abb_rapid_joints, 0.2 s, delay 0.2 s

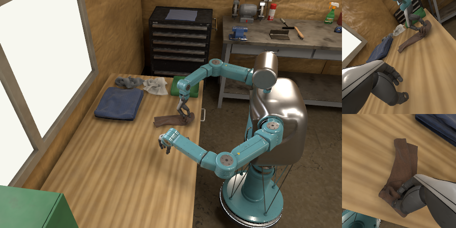R joints 104 25 -97 80 97 -85 73, 525 -98 872, -62 21 -75, 72 -23 -66, 4, tips 16 38 124, 21 57 124, 5 57 124. L joints 92 48 -76 79 99 -62 -29, 619 240 902, 0 0 -100, -57 82 0, 31, tips 15 -24 124, 21 -70 125, 4 -70 125. Torso joints 210. Base. Camera 444 1211 1979, 11 -76 -64, -99 -15 1
T_ROB_R: MoveAbsJ [104.4,24.6,-96.7,79.8,96.7,-85.2,73.1], vmax, fine, tool0;
T_ROB_R: g_MoveTo 3.6;
T_ROB_R: Set_thumb [16.2,38.2,123.7];
T_ROB_R: Set_index [21.3,56.7,124.2];
T_ROB_R: Set_middle [5.0,56.9,123.7];
T_ROB_L: MoveAbsJ [92.4,48.3,-75.6,79.3,99.0,-62.2,-28.6], vmax, fine, tool0;
T_ROB_L: g_MoveTo 31.1;
T_ROB_L: Set_thumb [14.7,-23.9,124.2];
T_ROB_L: Set_index [20.8,-69.9,125.3];
T_ROB_L: Set_middle [3.7,-70.1,125.1];
Set_torso [209.9];
Set_base [0.0,0.0,0.0];

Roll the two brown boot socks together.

T_ROB_R: MoveAbsJ [100.1,17.6,-94.7,58.9,103.9,-92.5,55.8], vmax, fine, tool0;
T_ROB_R: g_MoveTo 0.0;
T_ROB_R: Set_thumb [20.8,74.8,103.5];
T_ROB_R: Set_index [19.5,34.7,113.5];
T_ROB_R: Set_middle [5.1,47.0,119.0];
T_ROB_L: g_MoveTo 31.3;
T_ROB_L: Set_thumb [14.9,-23.7,124.2];
T_ROB_L: Set_middle [3.8,-69.4,125.1];
Set_base [0.1,0.0,0.0];
